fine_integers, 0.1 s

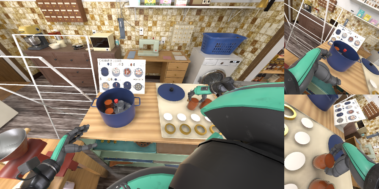R 282 -626 105, 10 -18 -98, 86 51 0, 51, tips 15 13 125, 24 79 125, 6 79 125, -10 40 63, -21 39 57. L 356 57 174, 13 -87 -47, -99 -14 -1, 90, tips 15 6 124, 21 -99 126, 4 -100 125, -12 -100 122, -28 -100 105. Base. Head -32 42. Camera 77 -44 600, 62 -39 -68, -52 -85 1
28194,-62610,10532,14668,25660,-1596,5089,1548,1274,12457,2400,7865,12522,619,7862,12525,-975,4034,6340,-2089,3938,5726,35574,5667,17360,16844,-14758,10181,9013,1517,585,12404,2102,-9903,12564,407,-9953,12525,-1240,-9999,12161,-2802,-9964,10481,0,0,0,-5501,7387

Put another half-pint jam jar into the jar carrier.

28175,-62496,13898,14631,25582,-1594,3589,1648,4274,11857,2200,6265,12322,619,6262,12125,-975,4034,6040,-2089,3938,5526,35555,5738,17374,16838,-14757,10189,9011,1535,590,12402,2097,-9922,12559,403,-9973,12524,-1245,-9981,12164,-2809,-9931,10444,-4,-8,-1,-5496,7381
